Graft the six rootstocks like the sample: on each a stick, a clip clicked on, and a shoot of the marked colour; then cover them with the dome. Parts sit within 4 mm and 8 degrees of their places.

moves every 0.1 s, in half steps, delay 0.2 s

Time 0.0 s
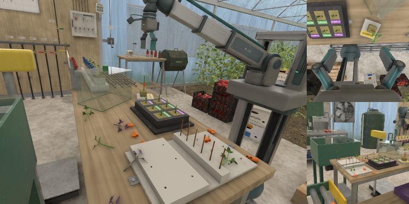C520 R494508455500600500453500588096e517459460

hold
R500496500
R500482500e500482500
R500462500e500462502
R500444500e500444500
R500434500e500434500
R500432500e500432500
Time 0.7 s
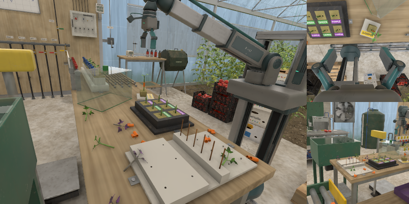C520 R494504455500600500453500588096e517454460

R500434500e500434502
R500444500e500444500
R500458500e500456500
R500478500
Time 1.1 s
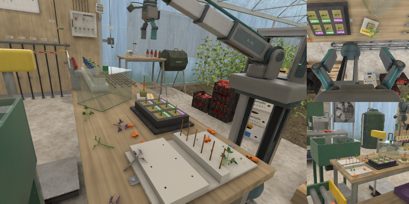C520 R494493455500600500453500588096e517444460

hold
hold
hold
R513524459500500500460
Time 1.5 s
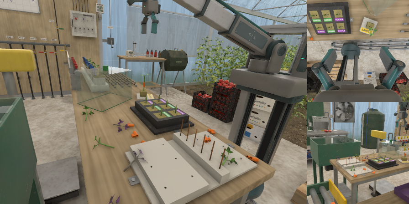C520 R494490455500600500453500588096e517441460

R529548417500500500460
R541570382500500500460
R547576369
R549578367500500500460
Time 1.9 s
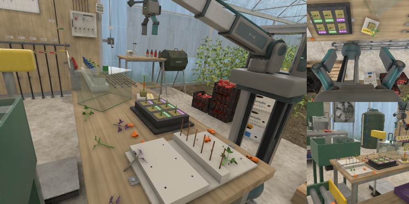C520 R497494448500600500453500588092e521446452

R549580365498500500460
R547580365498500500460
R547580365498500500463
R547580365
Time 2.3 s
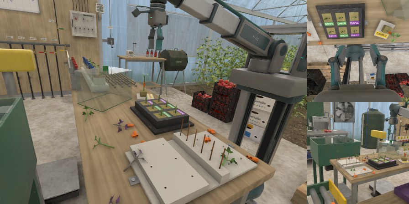C520 R505507427500600501453500588048e528457434

R549580365
R549580365
R549578367
R547580367
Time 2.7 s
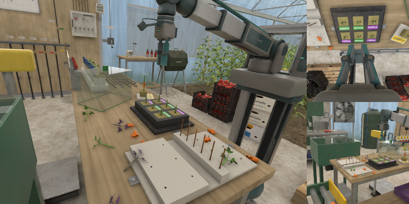C520 R511518408500600500453500589016e533466420

R547580367
R547580367
R547580371
R543580382
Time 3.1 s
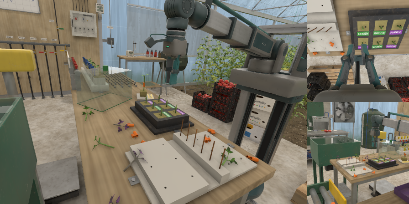C520 R520532385500600500453500588016e541480397

R537576400
R525556433
R513532463
hold
